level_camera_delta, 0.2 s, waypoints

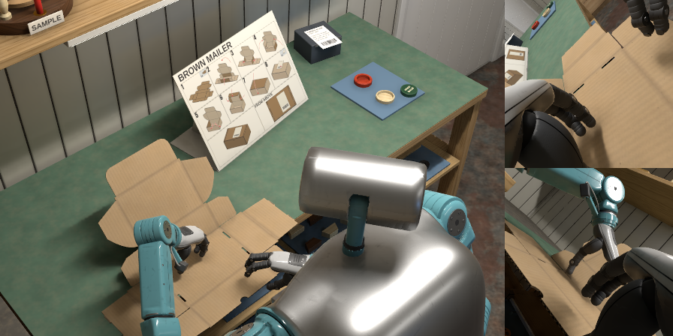R 9 1393 1064, -61 78 14, -76 -63 18, 52, tips 15 13 124, 21 80 126, 4 80 126. L -161 1389 1118, -6 100 3, -61 -1 -80, 56, tips 15 -11 124, 21 -82 126, 4 -83 125. Base. Camera 2197, 0 69 72, 100 1 0

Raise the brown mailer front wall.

R497511497501501501501t500499500i500500500 L497508498493498495501i500500500m500500500 B500500500
